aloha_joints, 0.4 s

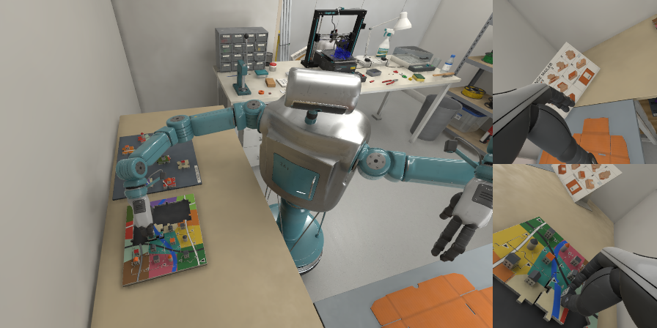R joints 93 46 -71 70 99 -64 -33, 665 -264 846, 0 2 -100, 62 79 2, 2, tips 15 34 125, 16 57 126, 7 45 65. L joints 65 107 2 115 112 -96 25, 360 421 1127, 0 0 -100, -100 0 0, 96, tips 15 12 123, 21 -106 124, 4 -106 125. Torso joints 157. Base. Camera 863 223 1578, -62 -40 -68, -58 81 5
[1.131, 1.869, 0.043, 2.011, 1.947, -1.670, 0.434, 1.00, 0.015, 0.012, 0.123, 0.021, -0.106, 0.124, 0.004, -0.106, 0.125, 1.632, 0.797, -1.231, 1.220, 1.719, -1.124, -0.580, 0.02, 0.015, 0.034, 0.125, 0.016, 0.057, 0.126, 0.007, 0.045, 0.065, 0.157, 0.000, 0.000, 0.000]

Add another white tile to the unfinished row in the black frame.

[1.135, 1.865, 0.037, 2.014, 1.943, -1.671, 0.436, 1.00, 0.015, 0.012, 0.123, 0.021, -0.106, 0.124, 0.004, -0.106, 0.125, 1.636, 0.798, -1.268, 1.211, 1.741, -1.098, -0.583, 0.00, 0.016, 0.042, 0.123, 0.017, 0.049, 0.124, 0.007, 0.045, 0.065, 0.158, 0.000, 0.000, 0.000]
